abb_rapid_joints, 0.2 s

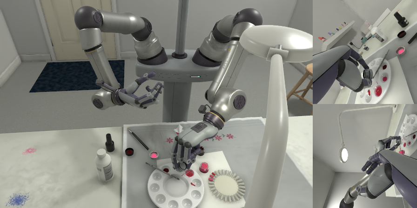R joints 19 56 117 -88 -93 124, 516 -115 972, -23 75 62, 88 43 -19, 46, tips 16 20 136, 25 83 138, 6 82 138, -11 30 89. L joints -11 64 81 -64 -19 9, 730 -21 805, 40 -17 -90, -46 81 -35, 5, tips 16 -30 137, 24 -71 138, 5 -32 80, -11 -28 70. Camera 1174 -88 1372, -80 -3 -60, -4 100 1
T_ROB_R: MoveAbsJ [18.6,55.9,117.4,-87.9,-93.3,124.2], vmax, fine, tool0;
T_ROB_R: g_MoveTo 45.7;
T_ROB_R: Set_thumb [16.2,20.4,136.5];
T_ROB_R: Set_index [25.3,82.7,138.0];
T_ROB_R: Set_middle [5.5,82.4,137.6];
T_ROB_R: Set_ring [-10.8,30.3,88.6];
T_ROB_L: MoveAbsJ [-10.5,63.8,81.3,-63.7,-19.3,9.3], vmax, fine, tool0;
T_ROB_L: g_MoveTo 5.1;
T_ROB_L: Set_thumb [15.7,-29.6,136.5];
T_ROB_L: Set_index [24.2,-70.8,137.8];
T_ROB_L: Set_middle [5.5,-31.7,79.6];
T_ROB_L: Set_ring [-11.0,-28.0,70.5];

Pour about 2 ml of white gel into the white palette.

T_ROB_R: Set_thumb [16.0,20.6,136.4];
T_ROB_R: Set_index [25.3,82.5,138.1];
T_ROB_R: Set_middle [5.5,82.9,137.3];
T_ROB_R: Set_ring [-10.9,30.8,88.4];
T_ROB_L: MoveAbsJ [-11.5,65.9,77.7,-58.1,-17.0,13.5], vmax, fine, tool0;
T_ROB_L: g_MoveTo 0.0;
T_ROB_L: Set_thumb [17.5,-42.1,133.6];
T_ROB_L: Set_index [23.3,-59.3,134.4];
T_ROB_L: Set_middle [5.5,-31.4,80.0];
T_ROB_L: Set_ring [-10.9,-27.8,70.9];
